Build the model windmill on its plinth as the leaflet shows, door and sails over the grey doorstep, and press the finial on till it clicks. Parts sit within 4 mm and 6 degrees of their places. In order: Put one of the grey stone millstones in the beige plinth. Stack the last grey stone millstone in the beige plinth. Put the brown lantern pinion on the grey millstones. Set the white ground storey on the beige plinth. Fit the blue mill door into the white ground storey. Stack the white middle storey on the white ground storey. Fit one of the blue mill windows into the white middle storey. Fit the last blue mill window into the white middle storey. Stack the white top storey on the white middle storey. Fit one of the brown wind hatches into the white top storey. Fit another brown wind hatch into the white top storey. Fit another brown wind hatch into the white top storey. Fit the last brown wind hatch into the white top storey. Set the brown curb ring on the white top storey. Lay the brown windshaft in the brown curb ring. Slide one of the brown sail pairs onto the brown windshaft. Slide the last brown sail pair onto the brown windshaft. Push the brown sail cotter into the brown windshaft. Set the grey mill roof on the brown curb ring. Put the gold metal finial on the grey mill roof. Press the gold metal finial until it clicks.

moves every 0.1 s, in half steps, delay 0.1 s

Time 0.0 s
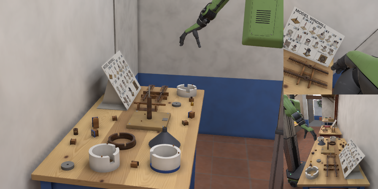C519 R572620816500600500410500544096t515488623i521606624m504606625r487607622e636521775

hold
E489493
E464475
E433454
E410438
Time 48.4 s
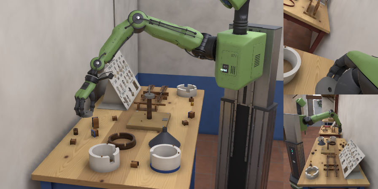C519 R438661652500600500441500419048t515514624i524576625m506578625r490543556e496567706

B430502475
B429502477
B430501478
B433501478
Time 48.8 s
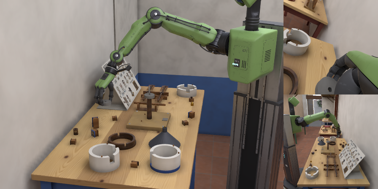C519 R456661688500600500435500424048t515514624i524576625m506578625r490543556e519568737

B436501477
B440501478
B446501481
B452501484
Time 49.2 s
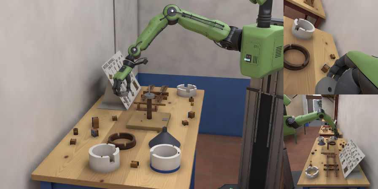C519 R476661719500600500431500428048t515514624i524576625m506578625r490543556e541567764

R499500496 B459501487
B467501490
Rt500518497i500492499m499491498 B476501492
B485500496
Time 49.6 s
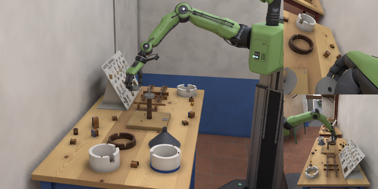C519 R490661739500600500427500431048t515514624i524576625m506578625r490543556e557567781

B493500499
hold
hold
hold
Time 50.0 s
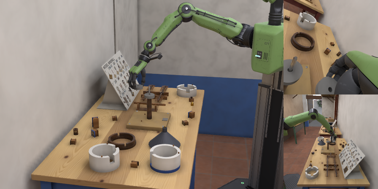C519 R493661743500600500427500432048t515514624i525576626m505578625r490543556e561567785

hold
R512494500498494502500 B500500500
R522490499497486506500
R524488499497478508500
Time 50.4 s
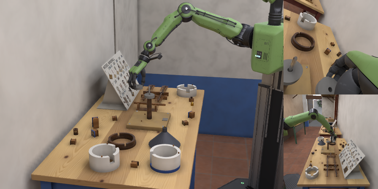C519 R494661743499600499428499431048t515514624i525576626m505578625r490543556e561567786

R522482499499474508500
R513468492501472506500
R509454481502472502500
R521448462498476498500
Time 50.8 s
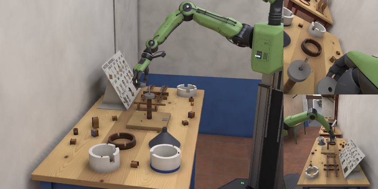C519 R498657742494600498442495419048t515514624i525576626m505578625r490543556e563566792

R541452447493484493500
R548472440495494491500
R544492441503500492500
R528510453509504495500
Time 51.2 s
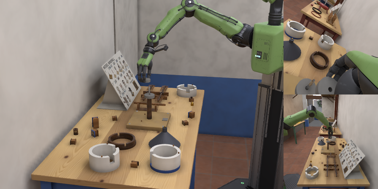C519 R505648732498600495452495412048t515514624i525576626m505578625r490543556e565560789

R512518469508506497500
R504514486
hold
hold
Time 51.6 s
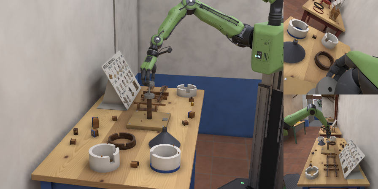C519 R509651725500600500450501414048t515514624i525576626m505578625r490543556e564557781

hold
R500502500500502500500
R502506500
R502506502500502500500
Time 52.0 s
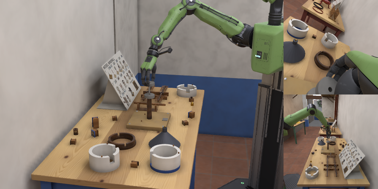C519 R509651725500600500449500414048t515514624i525576626m505578625r490543556e564557781

hold
R500502500500502500500
R500504498500504500500
R500506498500504500500
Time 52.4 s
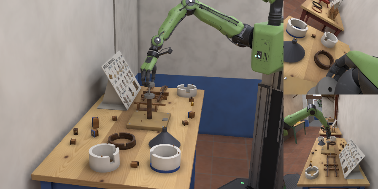C519 R509652726500600500448500415048t515514624i525576626m505578625r490543556e564557781

R500506500500504500500
R502506500500504500500
R502506500
R500502500500502500500
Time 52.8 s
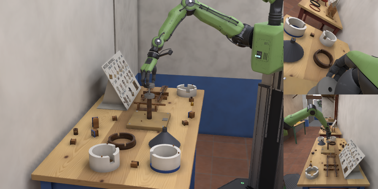C519 R509653726501600500445500416048t515514624i525576626m505578625r490543556e564558781

hold
Rt502518497i498492498m501490497
hold
R500500500
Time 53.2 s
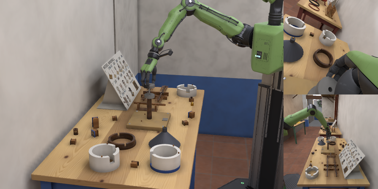C519 R509654726501600500445500417048t515514624i525576625m506578625r490543556e564558781

R500510500e500510500
R500526500e500526500
R500540498e500540498
R500546498e500544498
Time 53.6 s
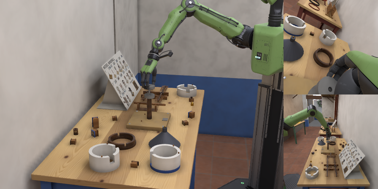C519 R509656726500600500445500417048t516515624i524577625m506578625r490543556e564560781

R500538500e500540500
R500522500e500524500
hold
hold
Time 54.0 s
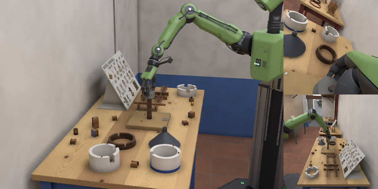C519 R509664726501600500445500417048t516514624i524577625m506578625r490543556e564568781

hold
Rt500518497i499491499
hold
hold
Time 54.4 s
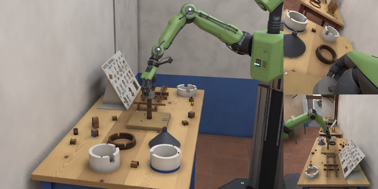C519 R509664726501600500445500417048t516514624i524577625m506578625r490543556e564568781

hold
Rt500509499i499496500m500495499
Rt501500500i500501500m500499500
Rt500499500i500502500m500501500
Rt500497500i500503500m500503500
Rt500497500i500503500m500504500
Rt500493500i500508500m500508500r500499502
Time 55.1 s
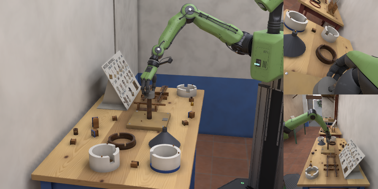C519 R509664726501600500445500417053t516512624i524579625m506580625r490543556e564568781

Rt500491500i500511500m500510500r500498506
Rr500498508
Ri499505500r500498506
Rt499499500r500499504
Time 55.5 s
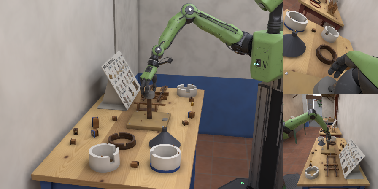C519 R509664726501600500445500417072t516503624i524590625m506590625r490541562e564568781

Rr500500503
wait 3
R500496498
R500490498498498500500
R498478498496498499500
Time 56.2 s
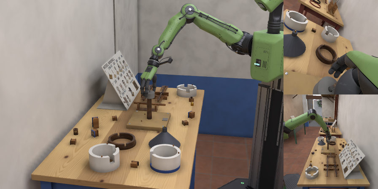C519 R509664726501600500445500417073t515502624i524591625m506591625r490540566e564568781

R496466499494496497500
R496458499494496497500
R498458498494496497500
R498470498496496498500
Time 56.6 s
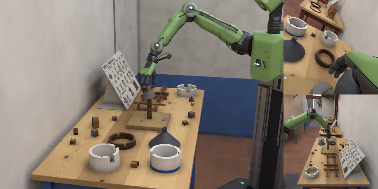C519 R508658725502600496447498415073t515502624i523591625m506591625r490540566e565567783

R500486500
hold
R500500500
hold
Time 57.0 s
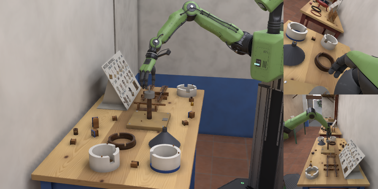C519 R508654725503600494448497414073t515502624i523591625m506591625r490540566e566566784

R494494503t500509500i500492500m500492500
R482486514498500500500t500512500i500488500m500488500
R468474528t500512500i500488500m500488500
R456462541498498500500t500505500i500494500m500494500
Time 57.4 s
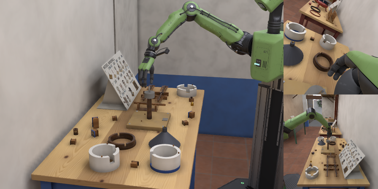C519 R506652727503600494448496414055t515511624i523582625m506582625r490540566e566566784

R451454550498498502500t501508499i500496499m500496499r500500499
R453452554t500501500i500497500m500497500r500499500
R460452557498500500500t500503500i500497500m500497500r500500501
R467454554498498500500t500508499i500496500m500496500r500500499
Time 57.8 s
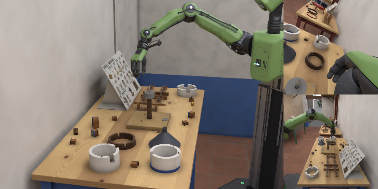C519 R495642738503600492449495414044t515517624i523576625m506576625r490540566e566568788

R476462545t501521496i499490499m500490498r500500497
R484474532t500502500i500498500m500499500r500500499
R491484519500500500500t500493501i500503500m500503500r500500501
R495494507m500505501r500500502
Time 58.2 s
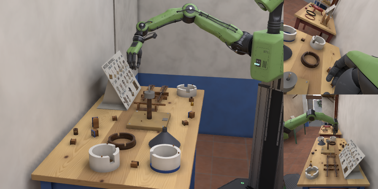C519 R490635746503600491450494414027t515528623i523570625m506571624r490540564e566570790

hold
hold
hold
B502500501
B510500502
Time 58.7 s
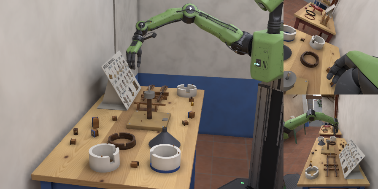C519 R490634747503600491450494414041t515519624i523575625m506574625r490540566e566570790

B520500504
B531500507
B541500510
B549501511
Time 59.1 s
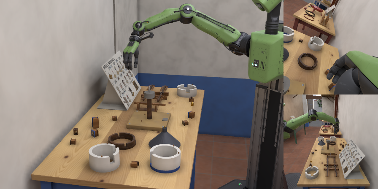C519 R484634740503600491451493413041t515519624i523575625m506574625r490540566e559570784

B556501513
R500500498 B562501513
B566501513
B568501515
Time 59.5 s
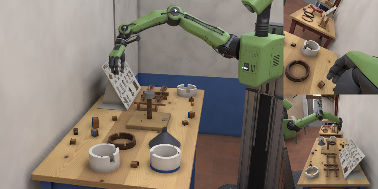C519 R466634718503600491454494411041t515519624i523575625m506574625r490540566e540570765

B568501515
B567501515
B563501514
B558501513
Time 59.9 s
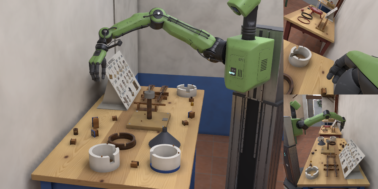C519 R445634689504600491458494409041t515519624i523575625m506574625r490540566e516570740

B552501511
B545500509
B536500507
B525500506
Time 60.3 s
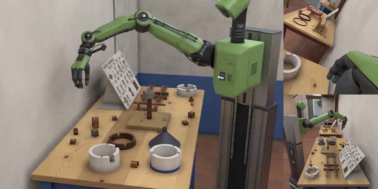C519 R429635666504600492462494408041t515519624i523575625m506574625r490540566e499570719

B514500504
hold
hold
hold
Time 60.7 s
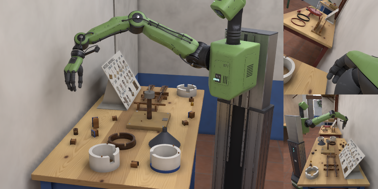C519 R424635659504600492463494407041t515519624i523575625m506574625r490540566e493570713

hold
hold
R501502498
R502510501e500512500
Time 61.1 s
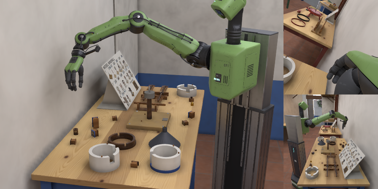C519 R424634660504600492463494407041t515519624i523575625m506574625r490540566e493570713

R502526501e500528500
R500542500e500540500
R498552499e500544500
R500552500e498546499
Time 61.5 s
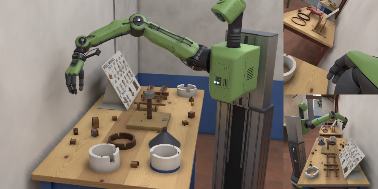C519 R425640660504600492463494407041t515519624i523575625m506574625r490540566e493575713

R500548500e500544500
R500544500e500544500
R501544498e500544500
R501544498e500544500
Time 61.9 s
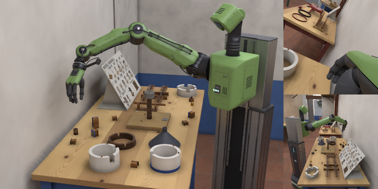C519 R424651660504600492462494408041t515519624i523575625m506574625r490540566e493585713

R500544500e500544500
R500538500e500542500
R500526500e501534498
Re501516498
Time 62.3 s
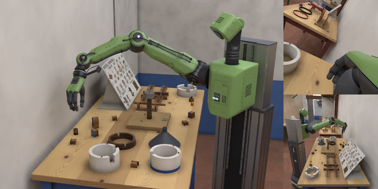C519 R424660660504600492463494407041t515519624i523575625m506574625r490540566e493595713

hold
hold
hold
hold
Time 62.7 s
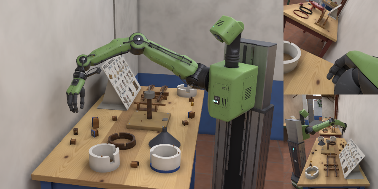C519 R424661660504600492463494407041t515519624i523575625m506574625r490540566e493597713

R494514513502500501500
R489528526503500503500
R482542543503500505500
R479554552503502505500
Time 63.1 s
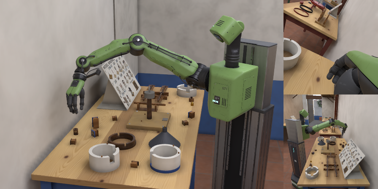C519 R423664662503600493463494407041t515519624i523575625m506574625r490540566e493598714

R478560558504504507500
R478562558506504508500
R476562556508506510500
R479564554508508510500
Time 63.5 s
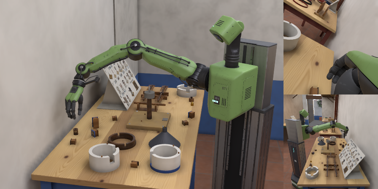C519 R418676674499600495461495408041t515519624i523575625m506574625r490540566e491606718

R481558553508510508500
R483552547508510508500
R489540534507508506500
R494526521505506504500
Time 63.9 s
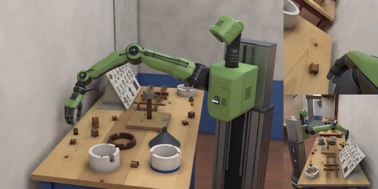C519 R413689686492600501456497410041t515519624i523575625m506574625r490540566e490612722

R497514512
hold
hold
hold
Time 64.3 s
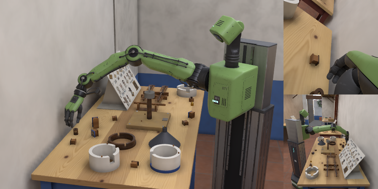C519 R412693689490599503453498412041t515519624i523575625m506574625r490540566e490614723

hold
hold
R500498500
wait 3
R502508501
R504518501501502502500
R506528502
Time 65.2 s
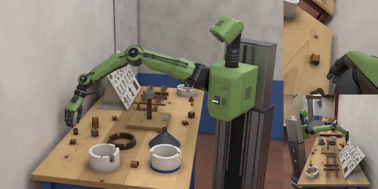C519 R413694689490599504453498412041t515519624i523575625m506574625r490540566e490614723

R506534500503504503500
R504536499505506505500
R504530499507506506500
R504522499505504505500
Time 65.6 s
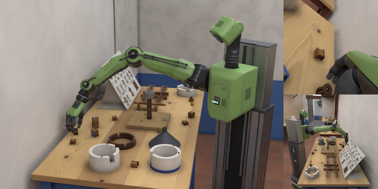C519 R413701689487599506450499413041t515519624i523575625m506574625r490540566e490616724

R502514499503502503500
hold
hold
R499500498
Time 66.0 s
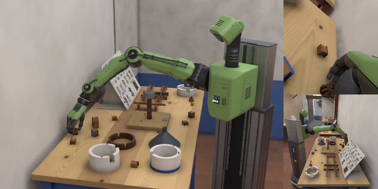C519 R414703689485598509449500414041t515519624i523575625m506574625r490540566e489616723

hold
R500500500
hold
hold
hold
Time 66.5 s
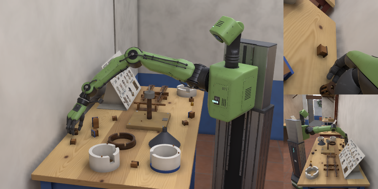C519 R414703689485599509449500414041t515519624i523575625m506574625r490540566e489617723

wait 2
Rt500505500i500496500m500496500
hold
Rm500496500
Rt500504500i500496500m500496500
Rm500496500
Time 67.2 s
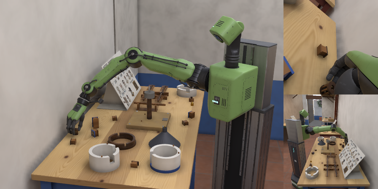C519 R414703689485599509449500414033t515523624i523571625m506571625r490540566e489617723

Rt500503500i500497500m500496500
Rt499503500i500496500m500496500
Rt499504500m500496500
Ri500496500m500496500
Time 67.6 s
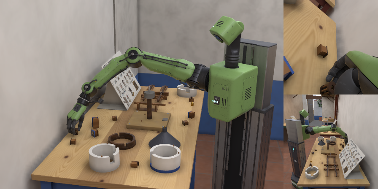C519 R414704689485599509449500414025t515526624i523567625m506566625r490540566e489617723

Rt500504500i500496500m500496500
Rt500504500m500496500
Rt500499500i500498500m500495500
Rt500503499m500499499
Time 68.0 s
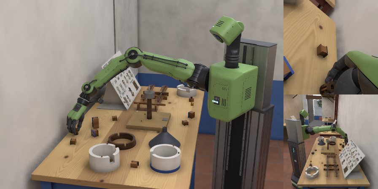C519 R414703689485599509449500414018t515529624i523563625m506562625r490540566e489617723

Rt501508498i500498499m500498499r500500498
Rt502513496i500496498m500498498r500500497
Rt501511497
Ri499494498m500496498r500500497
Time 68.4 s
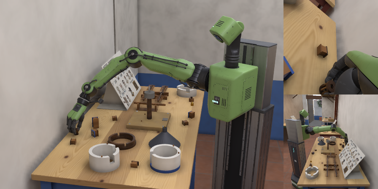C519 R414704689485599509449500414016t515531624i524563625m506560625r490540564e489617723

Ri499493499r500500497
hold
Rr500500497
hold
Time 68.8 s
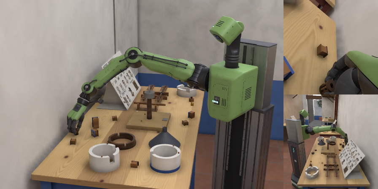C519 R414704689485599509449500414015t515532624i524563625m506560625r490540561e489617723

R500498500i498493498r500501497
R500488500e499488502
R502476501e499474502
R502462501r500501499e499462502
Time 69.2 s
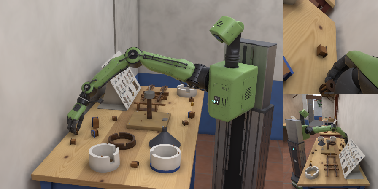C519 R413703689485599509449500414015t515532624i524563626m506560624r490541557e489616723

R502452501e501458502
R502444501e501454502
R502446501t502509498r500501499e501454502
R502450501e500454500
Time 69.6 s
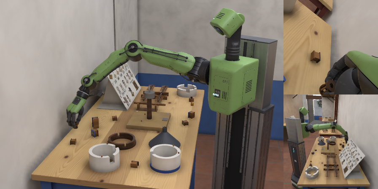C519 R414693689486599508449500414015t515532624i523563626m506560624r490542557e490607723

R502452501e500456500
R502452499e500456500
R502454499e500456500
R502452501e500456500
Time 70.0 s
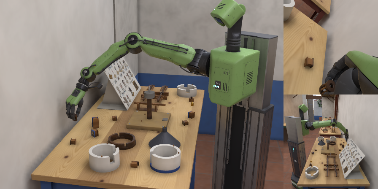C519 R413682689486599508449500414015t515531624i523563626m506560624r490543556e490597723

R502452501e500456500
R504454501e500456500
R504454499e500456500
R502452501e500456500
